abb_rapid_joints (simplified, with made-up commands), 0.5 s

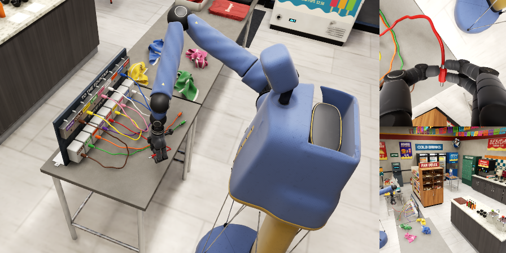R joints 111 16 -119 125 -60 3 59, 558 10 177, 1 0 -100, -72 69 -1, 9, tips 0 -17 157, 15 12 159, -15 16 159. Torso joints 762. Base. Camera 150 1082 1547, 16 -69 -71, -95 -30 8
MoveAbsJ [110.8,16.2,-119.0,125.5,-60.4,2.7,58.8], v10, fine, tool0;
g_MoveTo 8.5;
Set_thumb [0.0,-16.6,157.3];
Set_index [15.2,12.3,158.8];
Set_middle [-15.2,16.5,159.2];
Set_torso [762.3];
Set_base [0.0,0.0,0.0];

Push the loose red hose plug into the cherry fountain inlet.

MoveAbsJ [116.7,30.6,-122.4,126.9,-62.6,7.2,59.3], v300, fine, tool0;
g_MoveTo 0.0;
Set_thumb [0.0,5.5,142.5];
Set_index [15.2,-5.6,148.4];
Set_middle [-15.2,-3.1,148.4];
